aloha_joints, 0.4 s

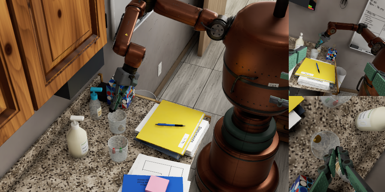R joints 20 106 -24 103 -98 60 -40, 527 -576 143, 35 -24 -90, 78 -45 43, 8. L joints 37 32 2 112 -64 79 -35, 443 63 397, -12 -99 -7, -99 11 8, 138. Torso joints 314. Camera 1582 31 1192, -71 -31 -63, -41 91 1
[0.652, 0.555, 0.037, 1.955, -1.112, 1.383, -0.617, 1.00, 0.350, 1.846, -0.424, 1.793, -1.708, 1.042, -0.690, 0.06, 0.314]

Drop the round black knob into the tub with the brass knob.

[0.652, 0.554, 0.037, 1.954, -1.112, 1.383, -0.617, 1.00, 0.405, 1.731, -0.432, 1.633, -1.570, 1.169, -0.985, 0.00, 0.314]
